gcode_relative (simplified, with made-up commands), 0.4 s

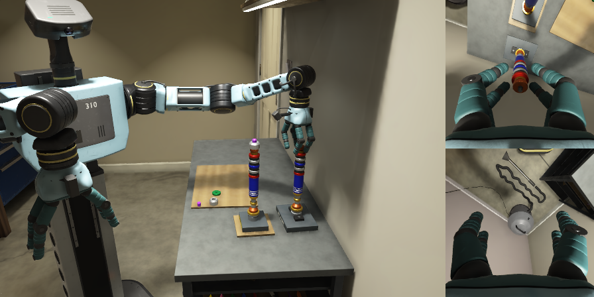R 530 -172 312, 0 0 -100, 0 100 0, 112, tips 19 -66 131, 19 66 131, -19 66 131, -19 -66 131. L 513 523 281, 0 0 -100, -94 35 0, 34, tips 19 25 131, 19 -25 131, -19 -25 131, -19 25 131. Base. Camera 1080 -300 658, -70 62 -36, 67 74 -2

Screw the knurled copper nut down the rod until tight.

T2 G91 G1 X2.0 Y-0.5 Z-0.2 A0.2 B-0.3 C5.1 S34.3
